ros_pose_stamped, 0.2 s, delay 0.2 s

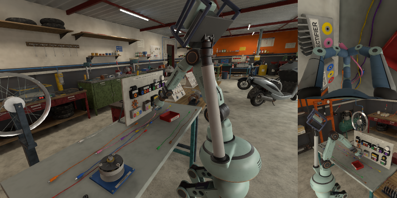R 510 -49 882, 62 -4 -78, -74 31 -60, 1, tips 0 -7 130, 9 3 133, -8 3 133. Base. Camera -240 876 1333, 63 -72 -28, -76 -65 -5
pose: {position: {x: 0.5104, y: -0.0488, z: 0.8817}, orientation: {x: -0.548, y: 0.769, z: -0.206, w: 0.256}}
gripper: {position: 0.0012}
thumb: {thumb_x: 0.0000, thumb_y: -0.0071, thumb_z: 0.1304}
index: {index_x: 0.0091, index_y: 0.0034, index_z: 0.1330}
middle: {middle_x: -0.0083, middle_y: 0.0031, middle_z: 0.1332}
base: {forward: 0.0000, left: 0.0000, turn_left: 0.000}

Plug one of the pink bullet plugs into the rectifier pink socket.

pose: {position: {x: 0.5260, y: -0.0472, z: 0.8826}, orientation: {x: -0.633, y: 0.677, z: -0.191, w: 0.324}}
gripper: {position: 0.0000}
thumb: {thumb_x: 0.0000, thumb_y: -0.0041, thumb_z: 0.1284}
index: {index_x: 0.0002, index_y: -0.0005, index_z: 0.1268}
middle: {middle_x: 0.0007, middle_y: -0.0007, middle_z: 0.1270}
